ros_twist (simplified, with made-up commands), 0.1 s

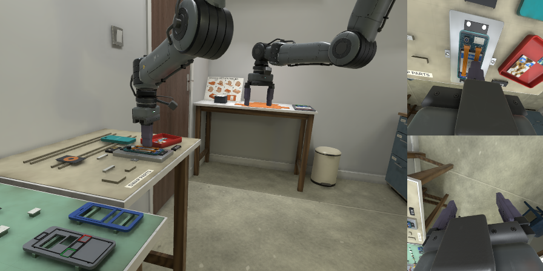R 462 -120 165, 0 0 -100, 0 -100 0, 94. L 321 350 41, 0 0 -100, 86 -51 0, 0. Base. Camera -489 376 268, 94 -26 -24, -25 -97 4

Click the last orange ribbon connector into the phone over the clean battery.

right_twist: {linear: {x: 0.000, y: 0.000, z: 0.000}, angular: {x: 0.00, y: 0.00, z: 0.00}}
right_gripper: {position: 0.094}
left_twist: {linear: {x: -0.001, y: -0.001, z: -0.037}, angular: {x: 0.00, y: 0.00, z: 0.00}}
left_gripper: {position: 0.000}
cmd_vel: {linear: {x: 0.000, y: 0.000}, angular: {z: 0.00}}
